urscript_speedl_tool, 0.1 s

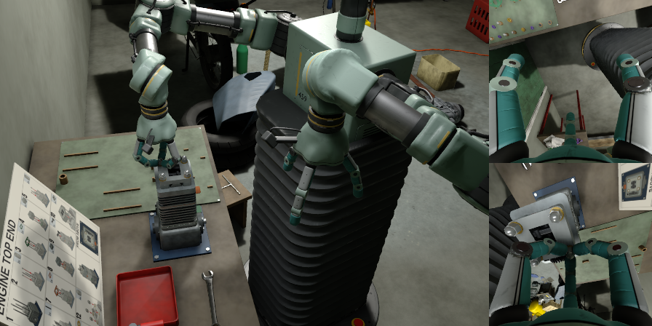R -184 742 895, 0 100 1, -83 0 56, 10, tips 0 -14 133, 12 6 133, -11 6 133. L 146 585 640, 0 100 0, -51 0 86, 142, tips 0 82 147, 71 -41 147, -71 -41 147. Base. Camera 971, 2 63 77, 100 -3 0

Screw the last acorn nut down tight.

speedl(in_tool([0.000, 0.001, 0.008, -0.03, 0.06, 1.96]), a=5) # right
rq_move(255) # right
set_thumb([0.000, 0.000, 0.000]) # right
set_index([-0.016, -0.004, -0.014]) # right
set_middle([0.010, -0.002, -0.011]) # right
speedl(in_tool([0.000, 0.000, 0.000, 0.00, 0.00, 0.00]), a=5) # left
rq_move(0) # left
set_thumb([0.000, 0.000, 0.000]) # left
set_index([0.000, 0.000, 0.000]) # left
set_middle([0.000, 0.000, 0.000]) # left
set_base([0.000, 0.000, 0.00])
